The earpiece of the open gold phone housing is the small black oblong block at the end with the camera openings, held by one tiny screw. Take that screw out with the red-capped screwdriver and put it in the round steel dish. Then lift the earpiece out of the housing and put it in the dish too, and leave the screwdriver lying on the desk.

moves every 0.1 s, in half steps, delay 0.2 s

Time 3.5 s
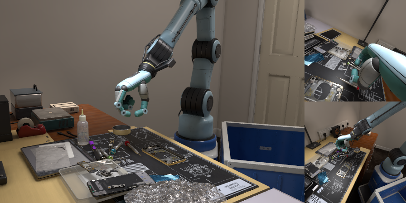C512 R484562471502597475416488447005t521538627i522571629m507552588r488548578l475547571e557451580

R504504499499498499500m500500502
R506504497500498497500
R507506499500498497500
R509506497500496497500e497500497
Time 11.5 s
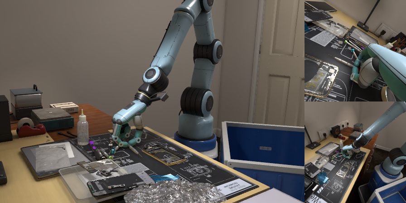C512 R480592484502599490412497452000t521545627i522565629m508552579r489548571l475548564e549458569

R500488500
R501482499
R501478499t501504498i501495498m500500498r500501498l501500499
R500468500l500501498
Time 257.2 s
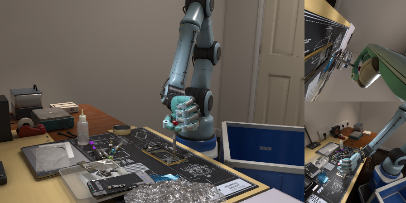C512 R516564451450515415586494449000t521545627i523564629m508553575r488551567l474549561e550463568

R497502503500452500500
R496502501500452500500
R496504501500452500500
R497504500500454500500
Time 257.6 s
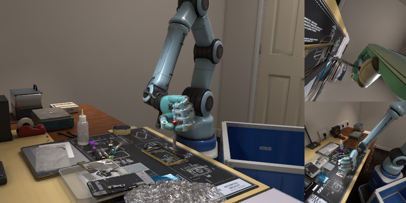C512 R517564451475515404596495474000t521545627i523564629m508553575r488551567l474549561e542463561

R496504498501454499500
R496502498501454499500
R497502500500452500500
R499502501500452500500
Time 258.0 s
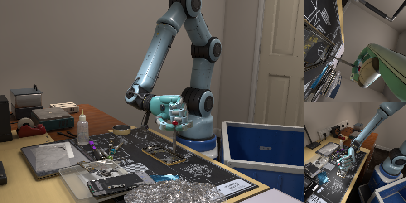C512 R518564451502515401600495501000t521545627i523564629m508553575r488551567l474549561e533465553

R497504500500452500500
R497502500500454500500
R499502499500454500500
R499502499500454500500
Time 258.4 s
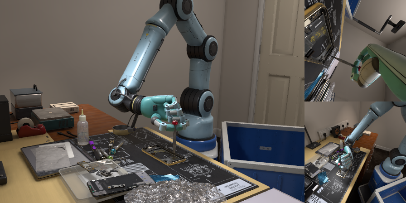C512 R519564451530515406596495529000t521545627i523564629m508553575r488551567l474549561e523469545

R499504499500452500500
R497504500500456500500
R496504498501468499500
hold
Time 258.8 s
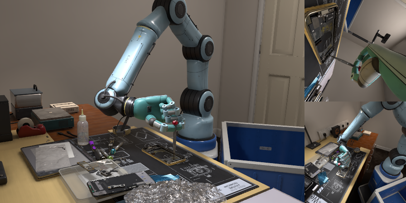C512 R520564452554516417584495554000t521545627i523564629m508553575r488551567l474549561e516473537

hold
hold
hold
R503494500
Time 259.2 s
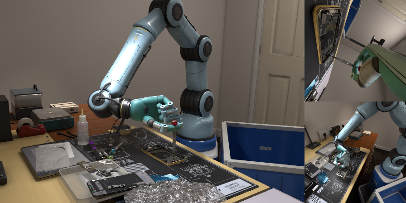C512 R519564452562516424578494562000t521545627i523564629m508553575r488551567l474549561e513476532

R501486501499502499500
R499484501499510499500
R493488501500522500500
R490494504500536500500
R487496507499548501500
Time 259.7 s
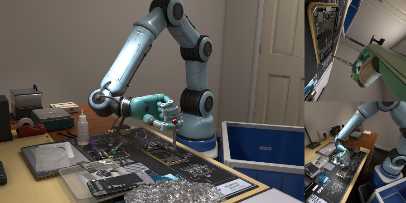C512 R519563452561515422579494561000t522545627i523564629m508553575r488551567l474549561e513475533

R481498509499558501500
R478500509500568500500
R476500509500576500500
R476500509500584500500
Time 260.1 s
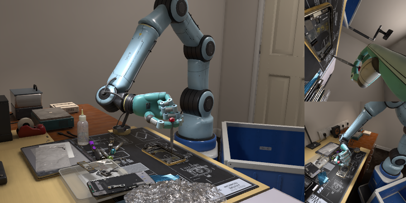C512 R516562452539515409592495539000t522545627i523564629m508553575r488551567l474549561e519470542

R473498509501590501500
R473500509501594501500
R473500509501590501500
R476502512500584500500
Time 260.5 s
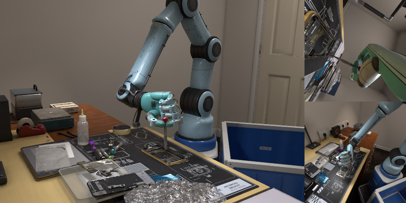C512 R510562452493515401600494492000t522545627i523564629m508553575r488551567l474549561e532465555

R477500510500576500500
R480500511500570500500
R483498508500562500500e542514554
R484500507500560500500
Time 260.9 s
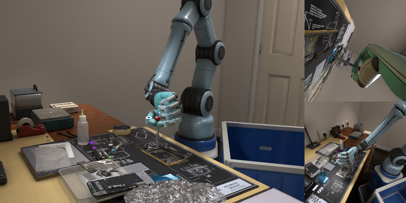C512 R503562454445515418583494444000t522545627i523564629m508553575r488551567l474549561e548463568

R486498505500558500500
R483500502501558499500
R483500502501556499500e491492467
R483500502500560500500e488484434
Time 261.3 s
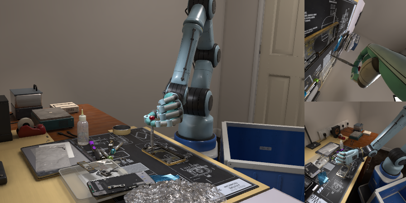C512 R498562456419515443557494418000t522545627i523564629m508553575r488551567l474549561e553465575

R482500501501564501500e491484411
R480500502501570501500
R477500502501574501500
R479500503501576501500
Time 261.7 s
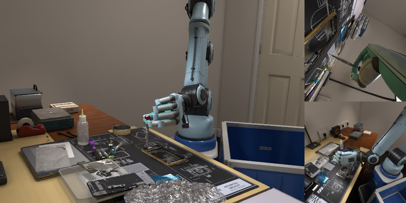C512 R493562459405516474525494403000t522545627i523564629m508553575r488551567l474549561e552463567

R480500502501572501500
R483500499501564501500
R486500499501552501500
R490500498501540501500
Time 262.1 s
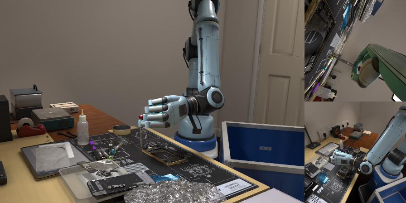C512 R489562461403516517482494402000t522545627i523564629m508553575r488551567l474549561e552464549

R494498500501524501500
R499500499501512501500
Rt502514493
hold
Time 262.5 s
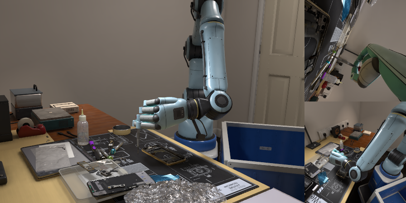C512 R487562463410516542457495410000t522545627i523564629m508553575r488551567l474549561e552467537

R500498500
hold
hold
hold
hold
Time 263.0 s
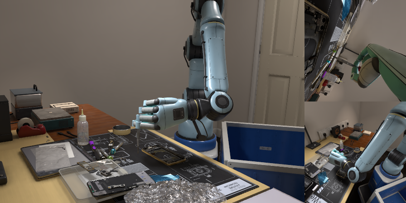C512 R487562463411515543456495410000t522545627i523564629m508553575r488551567l474549561e552467535

R527500491
R556500484
R587500476
R597500475
R599502474501500499500
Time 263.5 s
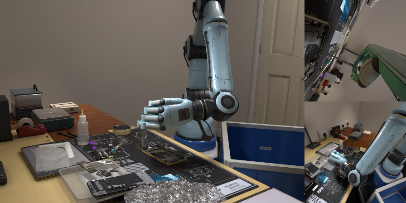C512 R493562461411515543456495410000t522545627i523564629m508553575r488551567l474549561e554467535

R589504475
R571508480
R553508486
R530506491
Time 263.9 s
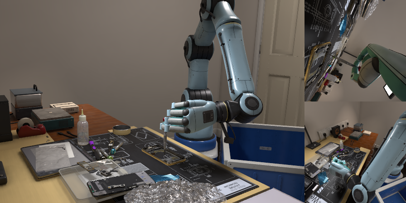C512 R509563457411515543456496410000t522545627i523564629m508553575r488551567l474549561e560468531

hold
hold
hold
hold
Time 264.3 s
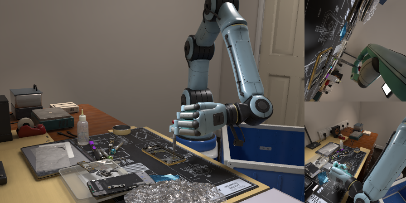C512 R515564455411515543456496410000t522545627i523564629m508553575r488551567l474549561e563470528

R501500501
R501502501
hold
R501502501
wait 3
R499500499
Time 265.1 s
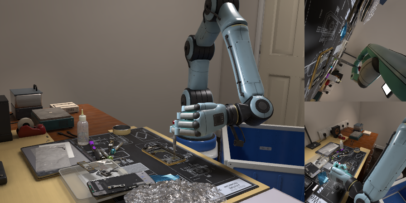C512 R515564455411515543456496410000t522545627i523564629m508553575r488551567l474549561e563470528

R499502499
hold
R500504500
hold
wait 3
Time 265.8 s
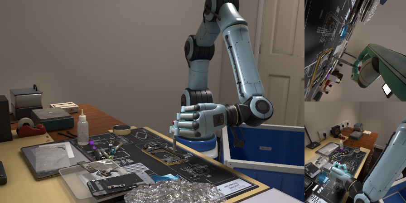C512 R515564455411516543456496410000t521545627i523564629m508553575r488551567l474549561e563470528

hold
R500502503500492500500
R499504501501484499500
R500504503501472499500
R500504503501462499500
R501502504500454500500e482484574
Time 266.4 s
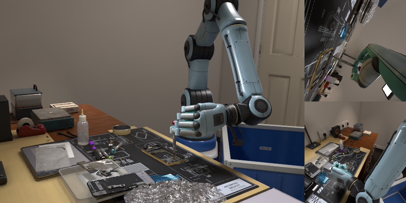C512 R515564455409516538461496408000t521545627i523564629m508553575r488551567l474549561e563469529

R500504506500450500500
R498504504500450500500
R498504504501450499500
R500502503503452500500
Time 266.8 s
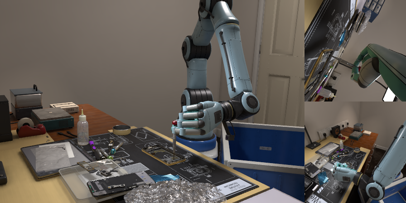C512 R514564454402516513487496401000t521545627i523564629m508553575r488551567l474549561e561466540

R498504504501450499500
R500504503500450500500
R498504504500450500500
R500504506500450500500
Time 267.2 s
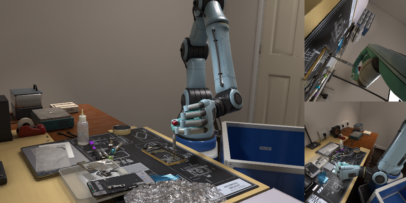C512 R514564453403516484516497401000t521545627i523564629m508553575r488551567l474549561e556464553

R500504506500450500500
R500504506500450500500
R498504504500452500500
R496504504501452499500
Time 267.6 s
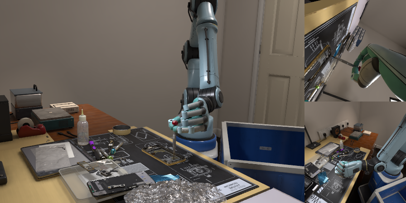C512 R515564452411515456544496410000t521545627i523564629m508553575r488551567l474549561e553463566

R497504503503450500500
R497504503503450500500
R498504504500450500500
R498504504500450500500
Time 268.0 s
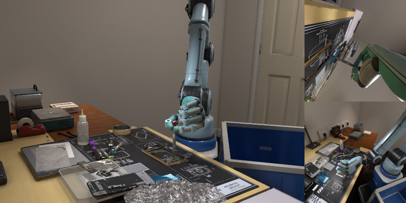C512 R515564451428515433568497427000t521545627i523564629m508553575r488551567l474549561e553464573

R498504504500450500500
R497504503501450499500
R496504501501452499500
R496504501501452499500
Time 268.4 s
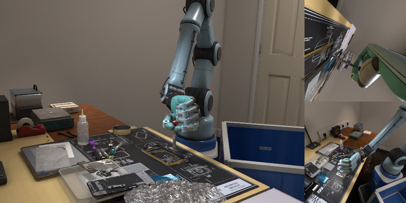C512 R516564451450515414586497449000t521545627i523564629m508553575r488551567l474549561e550463570

R497504503500452500500
R496502501500450500500
R496502501500450500500
R496502501500450500500
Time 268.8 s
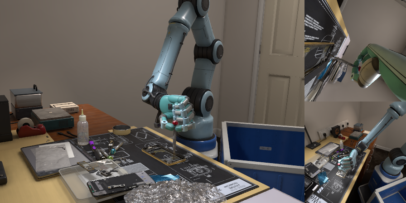C512 R517564451477516404597497476000t521545627i523564629m508553575r488551567l474549561e543463562

R497504500500450500500
R497504500500450500500
R496504498501450499500
R496502498501452499500
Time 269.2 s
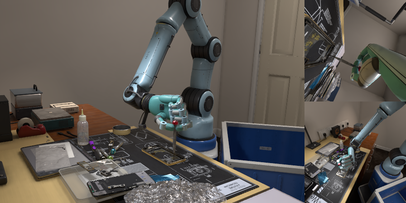C512 R518564451506516401600497505000t521545627i523564629m508553575r488551567l474549561e532465553

R497502500500452500500
R497502500500450500500
R496504498500450500500
R497504497500450500500
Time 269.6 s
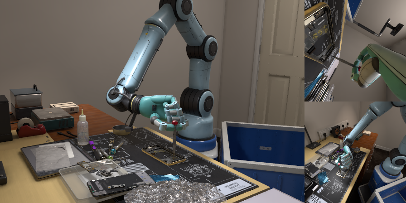C512 R519564451534516407594497534000t521545627i523564629m508553575r488551567l474549561e523469545

R499502499500454500500
R499502499500468500500
hold
R500502500499494499500
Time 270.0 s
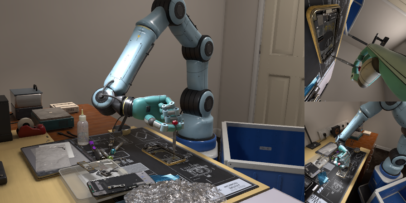C512 R520564452558516421581497559000t521545627i523564629m508553575r488551567l474549561e515474535

hold
hold
hold
R500494500
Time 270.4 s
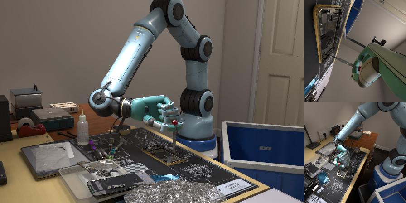C512 R520564452562516423578497562000t521545627i523564629m508553575r488551567l474549561e514475532

R500488500500502500500
R501488499500512500500
R501492499500524500500
R503498500500540500500
R503498500500554500500
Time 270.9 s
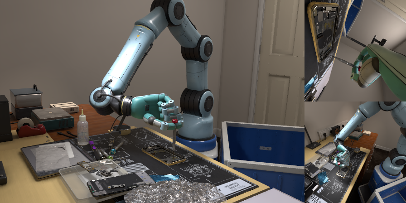C512 R520563452559516421580497559000t522545627i523564629m508553575r488551567l474549561e514474534

R504498502500568500500
R504498502500578500500
R504500502500588500500
R503500503500594500500
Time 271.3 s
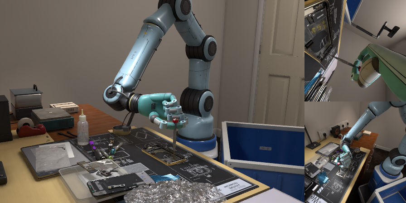C512 R519562450530516406595497530000t522545627i523564629m508553575r488551567l474549561e522469543

R503500503500590500500
R503502506500582500500
R501502504500576500500
R503502503501568501500
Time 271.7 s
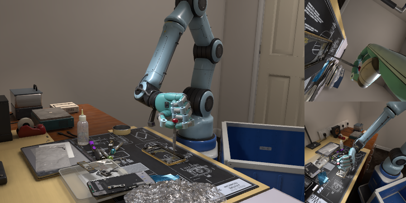C512 R517562450478515404597497477000t522545627i523564629m508553575r488551567l474549561e539464559

R504500502501560501500e550512571
R504500504500554500500
R504500502500552500500
R504500502500552500500
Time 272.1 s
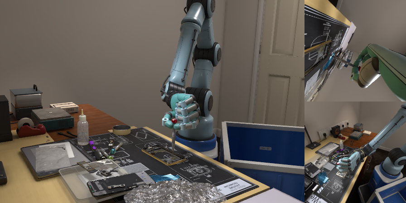C512 R515563451442515420581497441000t522545627i523564629m508553575r488551567l474549561e552464572

R504500499500550500500
R504500499501550499500e493492471
R503502497501550499500e495480439
R503502497500554500500e500476415
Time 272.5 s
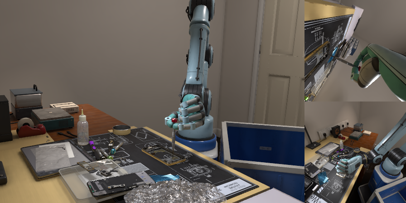C512 R515562452421515441560496420000t522545627i523564629m508553575r488551567l474549561e554466577

R503502497501562501500
R502500496501568501500
R503500497501576501500
R503500497501580501500
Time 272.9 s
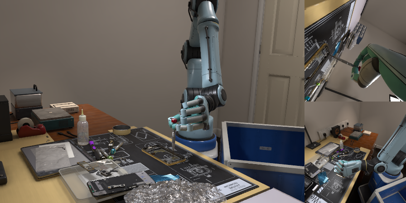C512 R514563452406516470530496405000t522545627i523564629m508553575r488551567l474549561e553463565

R504502496501580501500
R504502496501574501500
R503502497501564501500
R504502499500552503500
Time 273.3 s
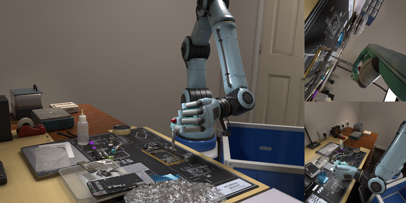C512 R514563454402516514485497401000t522545627i523564629m508553575r488551567l474549561e559464545

R503502500499534501500
R501502499500518500500
hold
R501500499501502501500
